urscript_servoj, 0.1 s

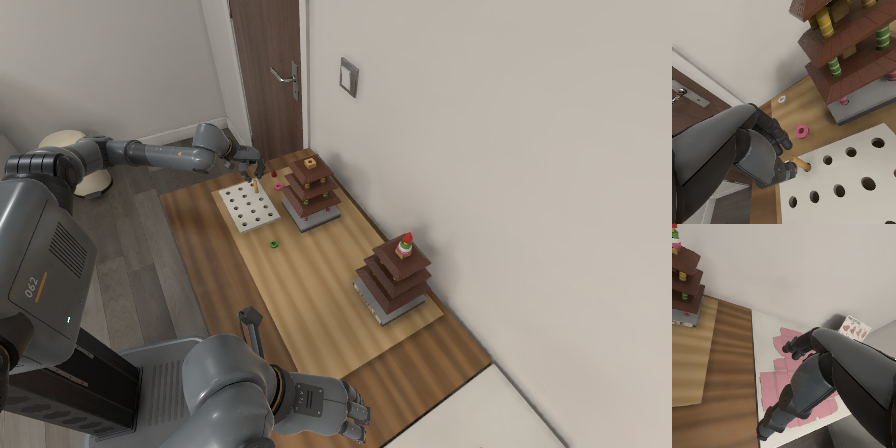R joints 63 96 -43 102 -100 76 -137, 561 -340 1095, 0 -1 -100, 96 -30 0, 96, tips 17 -13 122, 29 106 123, 6 107 125, -18 107 121. L joints -8 63 1 126 31 -80 59, 498 425 895, 1 1 -100, -87 -49 -1, 18, tips 17 -29 123, 25 -63 124, 6 -64 125, -13 -40 67. Torso joints 603. Base. Camera 530 -440 1664, 19 61 -77, 97 -24 5
servoj([1.0952, 1.6808, -0.7551, 1.7784, -1.7404, 1.3291, -2.3994]) # right
rq_move(0) # right
set_thumb([0.017, -0.013, 0.122]) # right
set_index([0.029, 0.106, 0.123]) # right
set_middle([0.006, 0.107, 0.125]) # right
set_ring([-0.018, 0.107, 0.121]) # right
servoj([-0.1415, 1.0914, 0.0125, 2.2011, 0.5434, -1.3920, 1.0308]) # left
rq_move(206) # left
set_thumb([0.017, -0.029, 0.123]) # left
set_index([0.025, -0.063, 0.124]) # left
set_middle([0.006, -0.064, 0.125]) # left
set_ring([-0.013, -0.040, 0.067]) # left
set_torso([0.603])
set_base([0.000, 0.000, 0.0000])

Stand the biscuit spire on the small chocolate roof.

servoj([-0.1539, 1.0776, -0.0103, 2.1898, 0.5122, -1.3659, 1.0365]) # left
rq_move(223) # left
set_thumb([0.017, -0.031, 0.123]) # left
set_index([0.025, -0.060, 0.124]) # left
set_middle([0.006, -0.059, 0.125]) # left
set_ring([-0.013, -0.040, 0.066]) # left
